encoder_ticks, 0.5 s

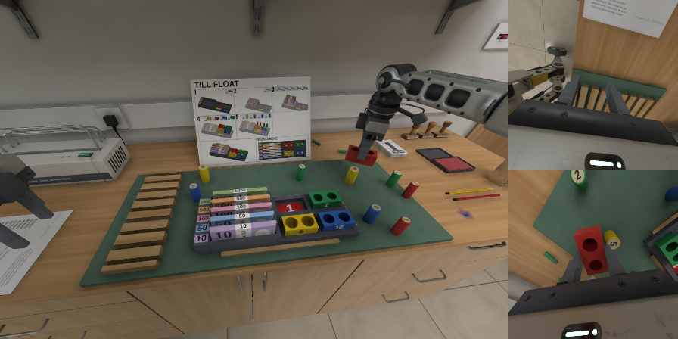R joints 97 50 -100 61 -84 88 -46, 544 -405 110, 1 -1 -100, -83 56 -1, 39. L joints 128 79 -122 117 98 -92 -55, 358 360 146, 0 0 -100, 100 -1 0, 48. Torso joints 433. Base. Camera 124 -11 435, 76 -10 -65, -13 -99 0
3147,2613,912,2739,1088,3046,1529,39,3506,2952,658,3377,3166,1004,1424,48,433,0,0,2048

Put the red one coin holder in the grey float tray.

3188,2636,902,3055,1094,3044,1650,29,3507,2952,659,3377,3167,1002,1424,48,432,0,0,2048
